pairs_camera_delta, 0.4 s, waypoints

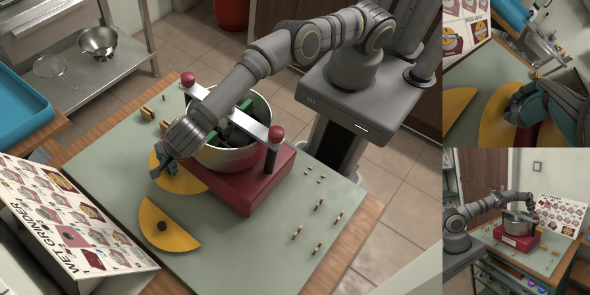R -123 50 852, 6 68 73, -56 -58 59, 15, tips 13 24 104, 20 51 106, 5 52 105. Base. Camera 828, 0 -59 -81

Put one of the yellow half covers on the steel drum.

position x=+21 y=-102 z=-132 rotation rx=-4.2 ry=-14.0 rz=-11.5 grip=-14 thumb thumb_x=+2 thumb_y=+15 thumb_z=-4 index index_x=-2 index_y=-9 index_z=-3 middle middle_x=+0 middle_y=-6 middle_z=-3
